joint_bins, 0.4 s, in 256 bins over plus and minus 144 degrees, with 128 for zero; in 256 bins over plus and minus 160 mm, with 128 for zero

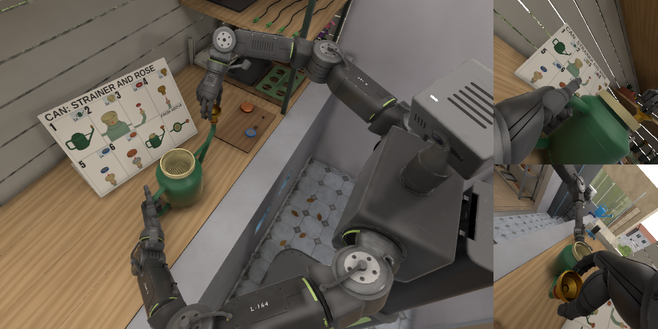R joints 100 23 -95 55 132 -80 -68, 598 -81 231, 0 0 -100, -14 99 0, 58, tips 12 4 104, 20 74 106, 5 75 105, -8 34 55, -18 33 50. L joints 71 52 -109 74 43 46 124, 584 181 99, -4 -100 1, -100 4 -1, 0, tips 57 -79 67, 19 -36 49, 4 -35 44, -10 -35 44, -24 -39 54. Torso joints 787. Base. Camera 220 442 834, 24 -54 -81, -85 -51 9

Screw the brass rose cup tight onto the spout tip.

128 128 128 128 128 128 128 154 128 132 128 128 125 128 128 124 128 128 128 128 128 128 128 128 128 128 128 128 128 128 0 128 128 128 128 128 128 128 128 128 128 128 128 128 128 128 128 128 128 128
